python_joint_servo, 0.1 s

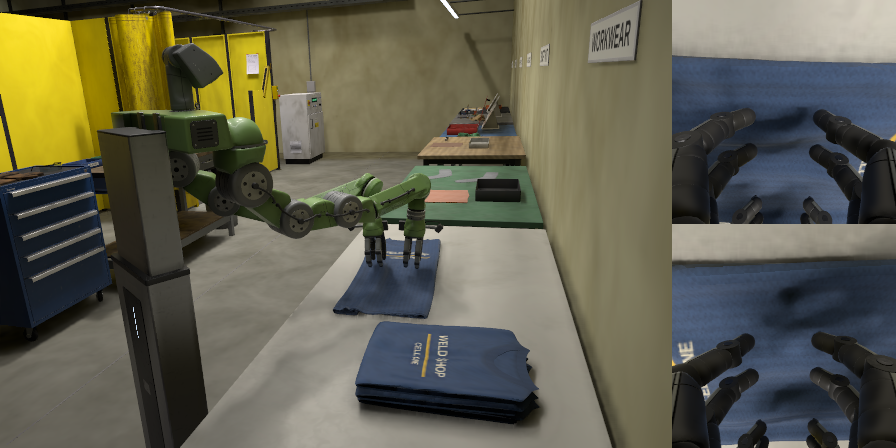R joints 4 47 28 25 138 128 -86, 672 -226 845, -5 6 -100, -80 -59 0, 49, tips 18 -33 147, 18 32 146, -18 32 146, -18 -33 146. L joints -32 49 9 49 135 129 23, 599 -130 845, 5 -6 -100, 80 60 0, 50, tips 19 33 147, 18 -33 146, -18 -33 146, -18 33 146. Torso joints 623. Base. Camera -524 -1306 1448, 60 75 -28, 77 -64 -5
right.servo_j([0.071, 0.821, 0.482, 0.432, 2.405, 2.232, -1.492])
right.gripper.move(0.049)
right.move_thumb(0.018, -0.033, 0.147)
right.move_index(0.018, 0.032, 0.146)
right.move_middle(-0.018, 0.032, 0.146)
right.move_ring(-0.018, -0.033, 0.146)
left.servo_j([-0.552, 0.863, 0.158, 0.848, 2.360, 2.252, 0.393])
left.gripper.move(0.050)
left.move_thumb(0.019, 0.033, 0.147)
left.move_index(0.018, -0.033, 0.146)
left.move_middle(-0.018, -0.033, 0.146)
left.move_ring(-0.018, 0.033, 0.146)
torso.move(0.623)
base.move(0.000, 0.000, 0.000)

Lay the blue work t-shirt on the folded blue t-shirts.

right.servo_j([0.071, 0.819, 0.452, 0.444, 2.425, 2.198, -1.473])
right.gripper.move(0.050)
right.move_thumb(0.019, -0.033, 0.147)
left.servo_j([-0.553, 0.860, 0.138, 0.849, 2.386, 2.212, 0.419])
left.gripper.move(0.051)
left.move_index(0.018, -0.034, 0.146)
